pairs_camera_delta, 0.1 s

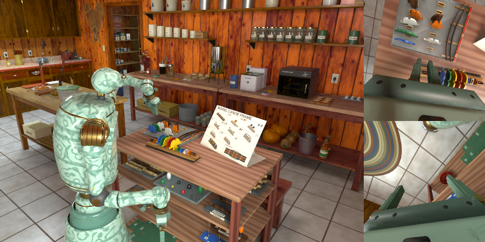R -101 541 1311, -1 94 34, -15 -33 93, 110. L -180 -55 1812, 20 80 57, 80 20 -56, 16. Base. Camera 1569, 0 -94 -34

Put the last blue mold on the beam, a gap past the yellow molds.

R: position x=+0 y=+0 z=+0 | L: position x=-1 y=-2 z=+3 rotation rx=+0.2 ry=+1.0 rz=+1.2 | base forward=+0 left=+0 turn_left=+0.0
